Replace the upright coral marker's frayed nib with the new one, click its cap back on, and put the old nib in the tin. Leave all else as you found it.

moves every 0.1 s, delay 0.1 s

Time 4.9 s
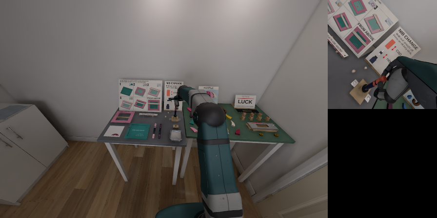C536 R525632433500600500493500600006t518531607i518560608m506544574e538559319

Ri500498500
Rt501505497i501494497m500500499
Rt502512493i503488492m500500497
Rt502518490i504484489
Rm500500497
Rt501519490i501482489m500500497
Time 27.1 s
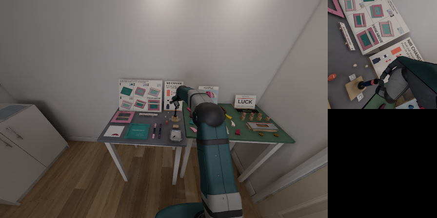C536 R526632434517598506469500595000t517535607i519555609m507545563e537559319

Rt500495501i499509500m500499506
Rt500498500m500500507
Ri499501500m500500506
R500494499500501501500t500495499i499505499m499500506
R499483498499502502500
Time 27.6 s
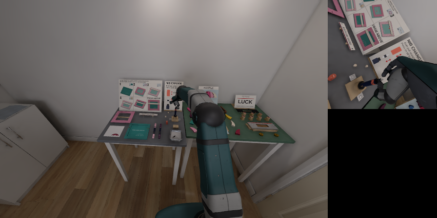C536 R526632434516598505469500595009t517530607i517564608m507544571e537559318

R495478495499502502500
R490482491499502503500m500500501
R485495487499502504500
R480510483499503505500
R477525480499504506500
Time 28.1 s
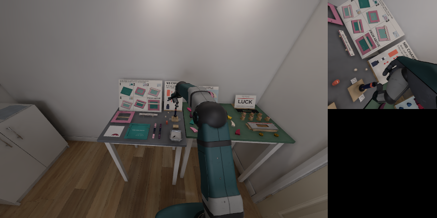C536 R521625429511599503474500596017t517525606i517569607m506543574e535555314

R476534478498505507500
R478540479498505507500
R482543484498504505500
R487540489499502503500
R493533494
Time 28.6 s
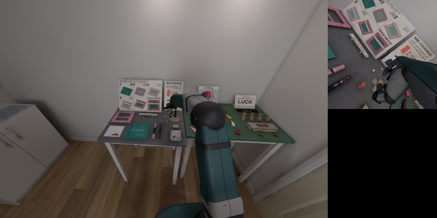C536 R510645419501600500481500598017t517525606i517569607m506543574e532555313

R497521497
R499509499
hold
R500500500500500500500
hold
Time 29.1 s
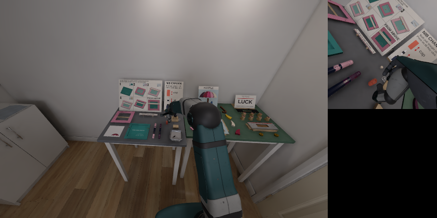C536 R508653418500600500482500598017t517525606i517569607m506543574e532556315

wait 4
R497511501
R496522502
R497525502500499500500
R498521500
R499512499500500500500
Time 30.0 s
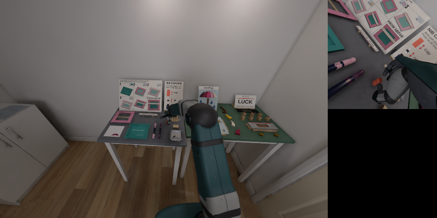C536 R507661419500600500481500598017t517525606i517569607m506543574e530560319

R500504500
hold
Rt500505500i500495500
hold
R500500500
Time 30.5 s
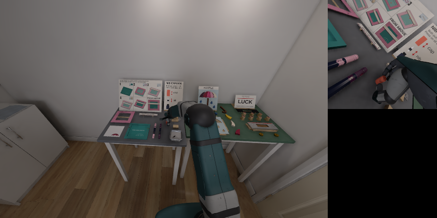C536 R507663419500600500481500598014t517527606i517567608m506543574e530561319

Ri500495500
Rt500501500i501495500
Rt500501500i500495500
Rt500503500i500495500
Rt500504500i500495500
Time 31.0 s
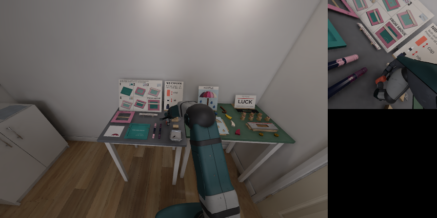C536 R507663419500600500481500598006t517530606i518560608m506543574e530561319

Ri501495500
Rt500500499i500499499
Rt501503498i501496497m500500498
Rt501506497i501494496m500500497
Rm500500497
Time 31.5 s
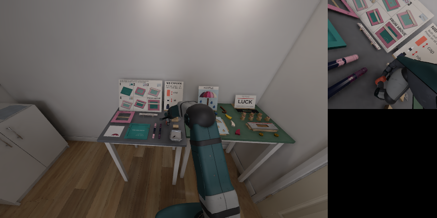C536 R507663419500600500481500598003t518532606i518558608m506543573e530561319

Rt500507497i501492496m500500497
Rm500500497
Rm500500497
Rm500500497
R500498500
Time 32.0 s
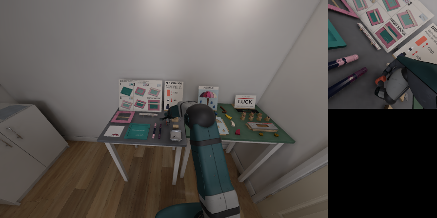C536 R507663419500600500481500598003t518533606i518558608m506544568e530561319

R500491500m500500497
R500481500
R501470501m500500497
R503461502
R506454504501501500500
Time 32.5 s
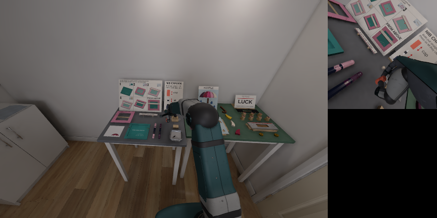C536 R508651419500600500481500598003t518533606i518558608m506544564e531557315

R510451508501502500500m500501499
R516453512501503500500
R521457516500504500500
R524461519500505500500
R525467520500505500500
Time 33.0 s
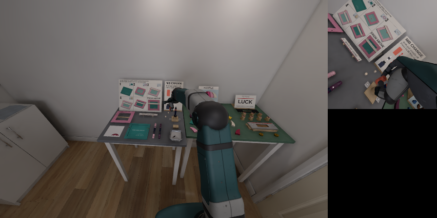C536 R516627426500600501487499599003t518533606i518558608m506544563e535554312

R524478518501504500500
R521489515501504500500
R515502511
R509511507500501500500
R505510503
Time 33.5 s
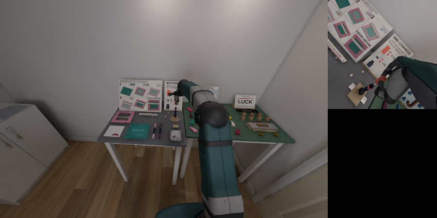C536 R525623433500600502493498600003t518533606i518558608m506544563e538557316

R502504501
hold
R500500500500500500500
R500500500
R500504500
R500509500499501501500
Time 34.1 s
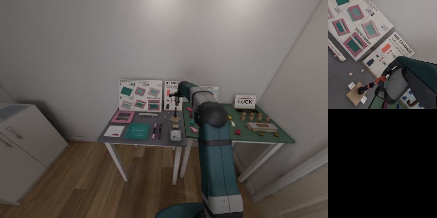C536 R526624433500600502493498600003t518533606i518558608m506544563e538558317

R501512500
R501512500
R500510500
R500508500
R500506500
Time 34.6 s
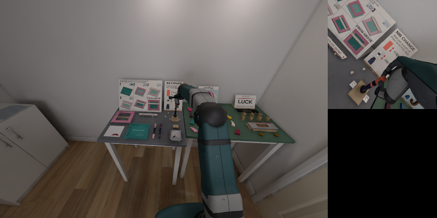C536 R526630433499600501494499600003t518533606i518558608m506544563e538559318

R500505500
hold
hold
hold
R500501500t501510495i502489494
R500503500t502512494i503487493
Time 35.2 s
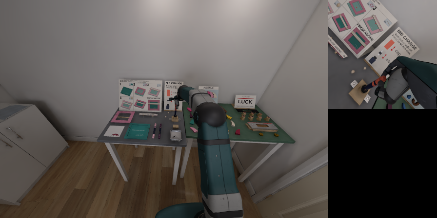C536 R526632433499600501494499600003t518533606i518558608m506544563e538559318

R500504499i503486492
R500506500
R500507500
R500507500
R500505500
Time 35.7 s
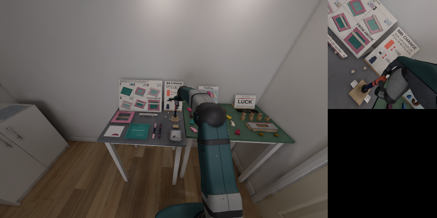C536 R526632434499600502494498600003t518533606i518558608m506544563e538559319

R500502500
R500500500
R500497500
hold
hold
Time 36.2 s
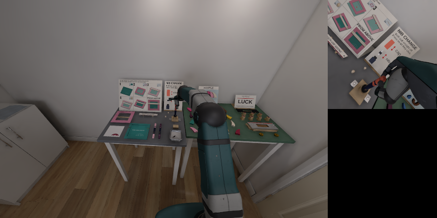C536 R525632433499600501494499600003t518533607i518558609m506544563e538559318

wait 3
Rt500507497i501493496
Rt500500499i500499500
Rt500498500i500502500
Rt500495501i499504499
Rt499490499i499512498m500499503
Rt499490500i499511499m500500506
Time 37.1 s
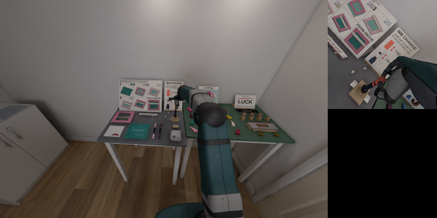C536 R525631433499600501494499600008t518529607i518561608m506544563e538559318

Rt499496499i499507500m500498507
Rt500501500i500501500m500500506
R501493500m500500505
R501481500m500501504
R501470496t498489503i498512504
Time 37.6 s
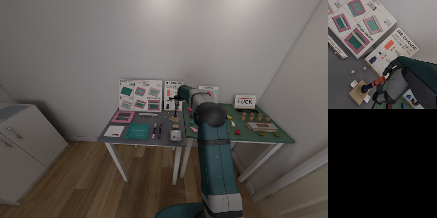C536 R526629433499600501494499600017t517524607i517569608m506543572e538558317

R501464489499499500500t497486507i498513507
R502465479t498488506
R503472469t499495503
R503481465499500500500i500501500
R503487469
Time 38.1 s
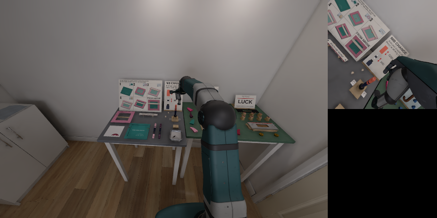C536 R527613423500600501493499600037t514511613i515582615m506544574e539548305

R502493480t501500500
R501497492
hold
hold
R500500500
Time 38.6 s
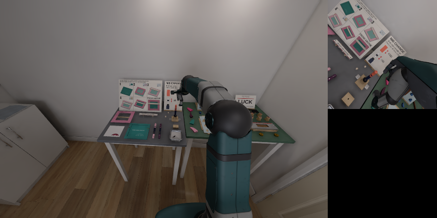C536 R527610416500600500494500600037t516511613i515582614m506544574e539545300

hold
hold
hold
hold
hold
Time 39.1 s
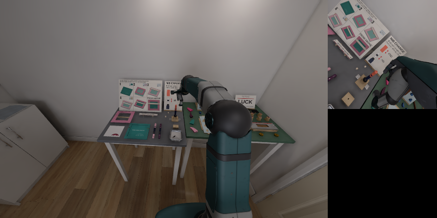C536 R527610416500600500493500600037t516511613i515582614m506544574e539545300

hold
hold
hold
hold
hold
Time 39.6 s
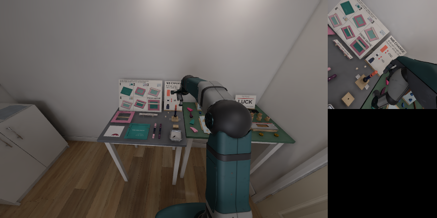C536 R527610416500600500494500600037t516511613i515582614m506544574e539545300

done
